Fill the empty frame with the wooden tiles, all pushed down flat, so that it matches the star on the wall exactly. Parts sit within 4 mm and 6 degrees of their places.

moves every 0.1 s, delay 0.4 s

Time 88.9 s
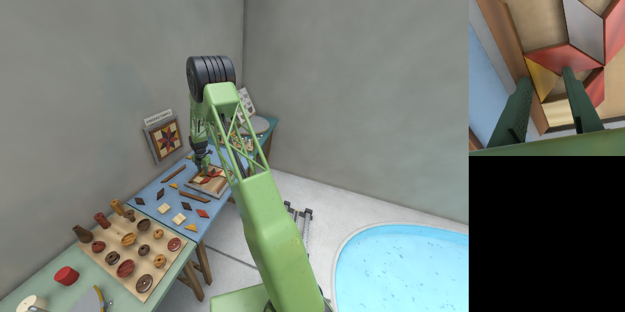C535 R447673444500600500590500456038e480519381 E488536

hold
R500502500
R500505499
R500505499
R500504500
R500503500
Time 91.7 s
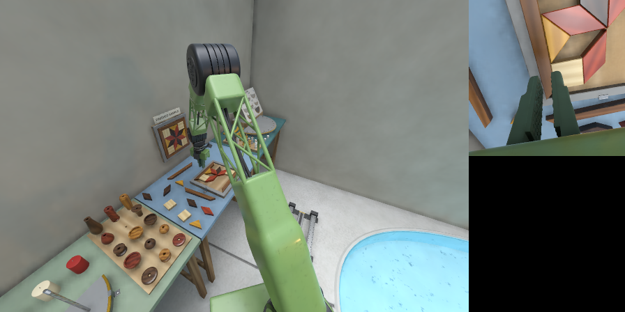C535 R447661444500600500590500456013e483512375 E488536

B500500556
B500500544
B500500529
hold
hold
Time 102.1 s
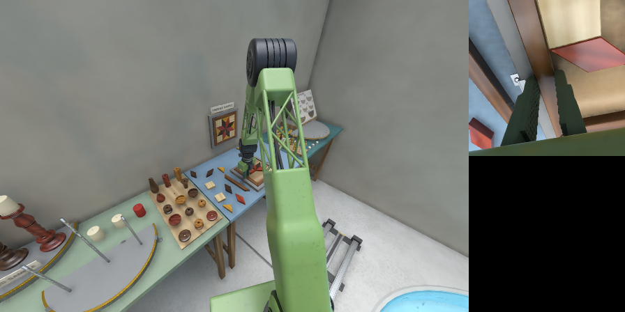C535 R518675437501600501574499568020e524509385 E488536

R500500500
R499497500
R499493500
R495489497500499500500
R489490493500498500500
R478494487500497500500
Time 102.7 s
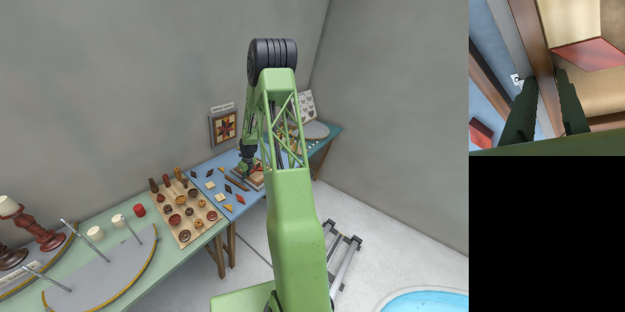C535 R518675437500600500574500568024e525509384 E488536

R469500483500495500509
R467506482500495499500
R472509484500495500500
R482507489
R491504494499499500500
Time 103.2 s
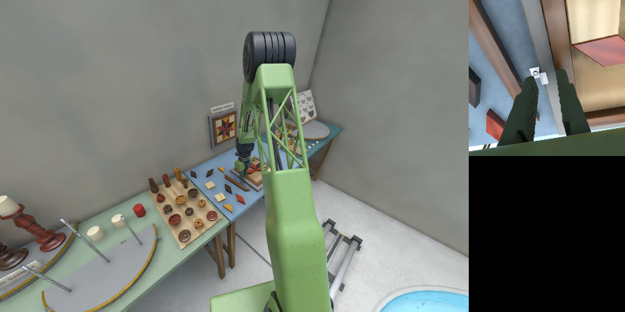C535 R509672432500600501570500571024e519505380 E488536

R496502498
hold
hold
hold
R500501500
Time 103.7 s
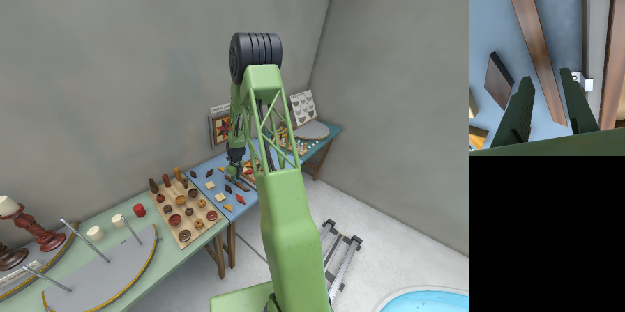C535 R500675427501600500567500574033e512507379 E488536

R500505500
R500509500
R500509500
R501506500500500500479
hold
R500502500
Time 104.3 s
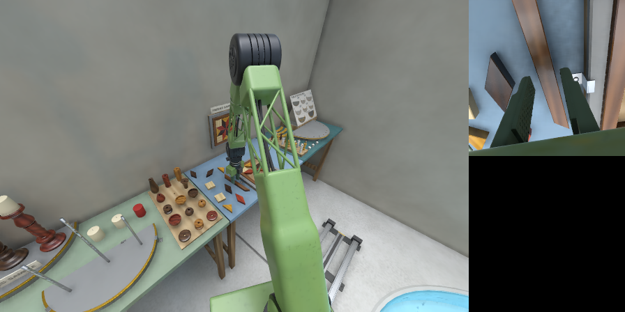C535 R500676427500600500567500574033e511508381 E488536

hold
hold
hold
hold
R500495500
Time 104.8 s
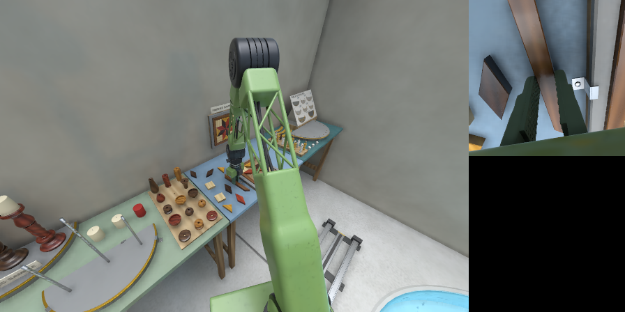C535 R500678427500600500567500574021e511509382 E488536

R500488500
R502482502
R506480505
R513481510500501500500
R519484515
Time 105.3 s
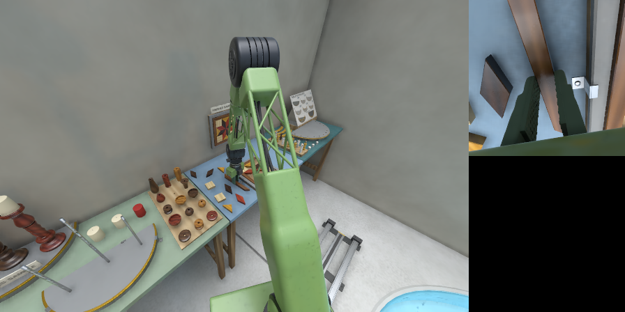C535 R500676427500600500567500574020e512508380 E488536

R527488522500502500500
R534491527
R539496531501502500500
R541499533501502500500
R542500534500502500500
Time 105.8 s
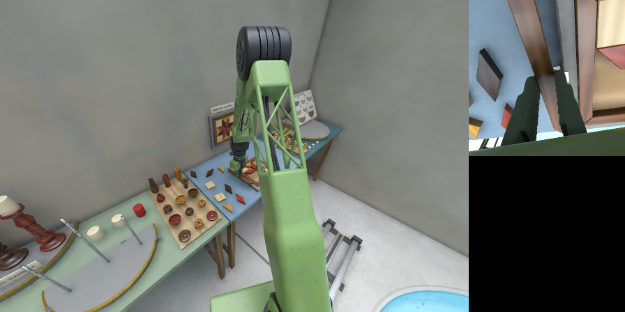C535 R508667434500600500568500573020e519503377 E488536

R542500534500502500500
R542501534
R542502533501502499500
R539506531
R534506528500502500500
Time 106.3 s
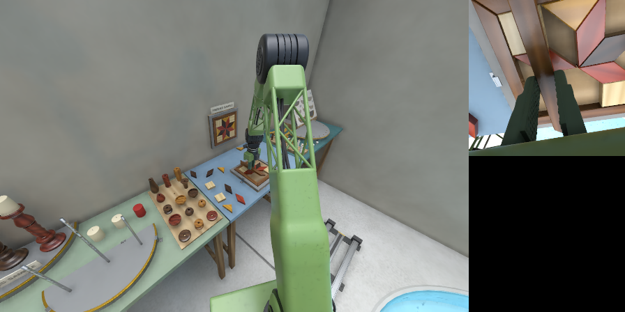C535 R530666451500600500571500571020e534508384 E488536

R526507522500502500500
R519506515
R511504509
R506503505
R502501502500501500500
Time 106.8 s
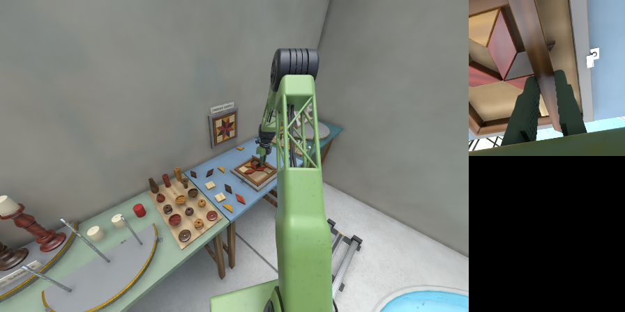C535 R550668467500600500573500568020e546516393 E488536

hold
hold
R500500500
hold
R500501500
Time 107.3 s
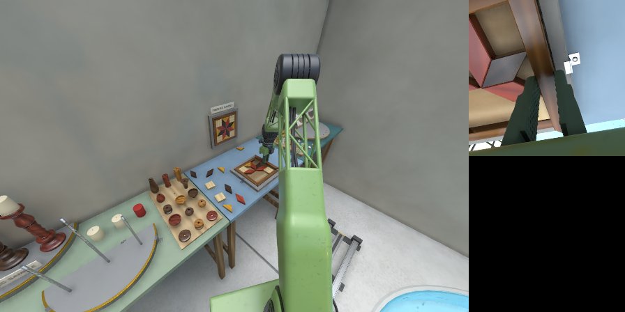C535 R553670470500600500574500567020e548518395 E488536

R500503500
R500505501
R500505501
R500505500
R500505499
R500506500
R500506500
R500506500
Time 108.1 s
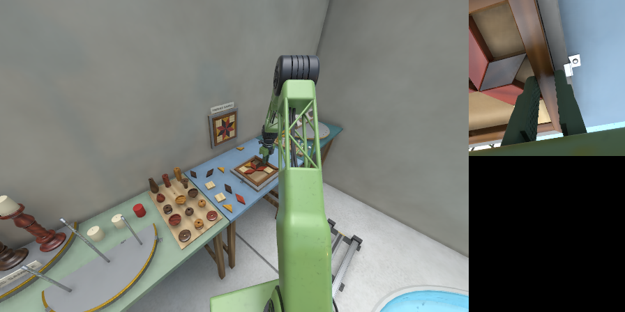C535 R553672470500600500574500567020e548520396 E488536

R500506500
R500506500
R500507500
R500508500500500500490
R500509500
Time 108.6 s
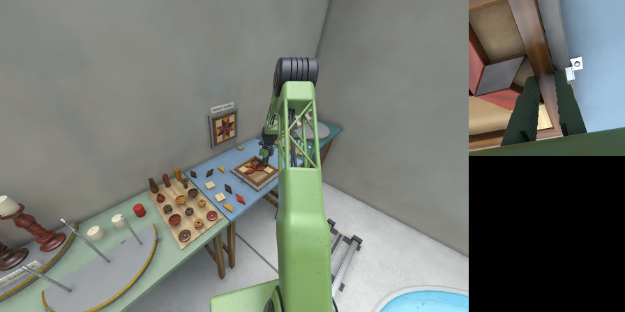C535 R553674470500600500574500567020e549521397 E488536

hold
R500505500500500500500
R500503500
R500500500
R500499500
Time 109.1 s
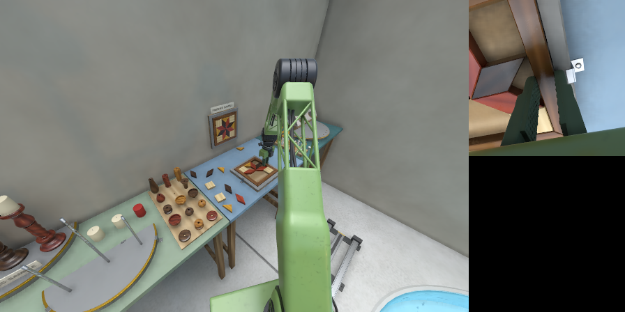C535 R553676470500600500574500567020e548522398 E488536

hold
hold
R500499500500500500510
R500499500500500500504
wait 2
R500500500
R500496500
R499492500
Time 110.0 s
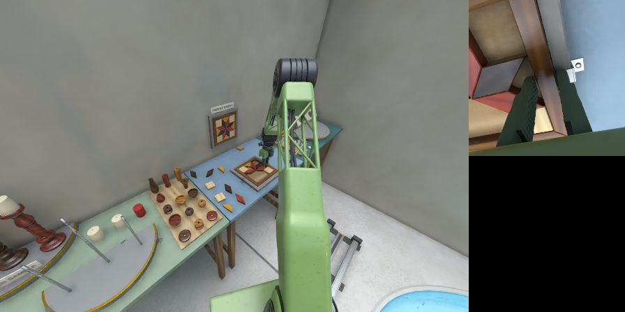C535 R553675470500600500574500567024e548522398 E488536

R496489499500501500500
R492489499500503500500
R484489497500505500500
R476490495500508500523
R466492492500510500500
R459495491500510500500
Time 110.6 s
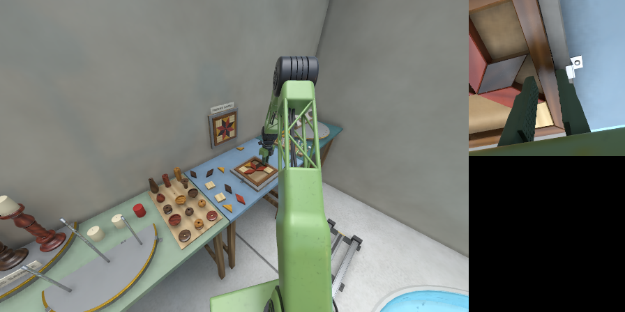C535 R552672470500600500575500567024e547519395 E488536

R454498490500510500500
R451500490500511500500
R450500489500511500500
R450500489500510500500
R450500490500510501500
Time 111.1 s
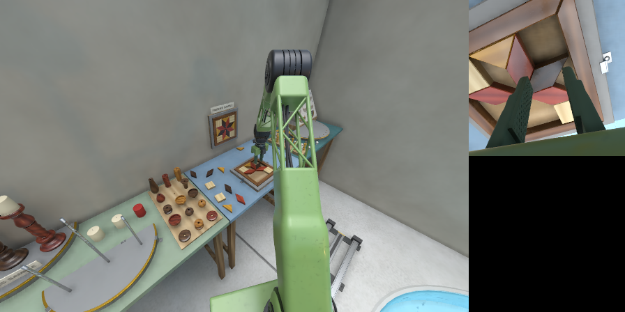C535 R535668466500600501584499554047e535515392 E488536

R449500490500511501500
R449500489500511500500
R449500488500510500500
R450501489499510500500
R450501489499511501500
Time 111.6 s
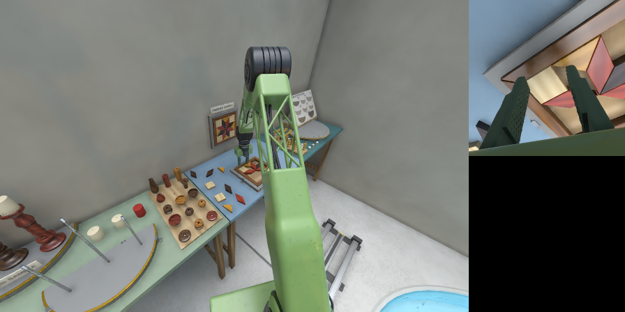C535 R508668460500600501593499535047e518514388 E488536

R450502490500511501500
R451504490501511500500
R454508491500510500500
R460510491500510500500
R470511493500509501500
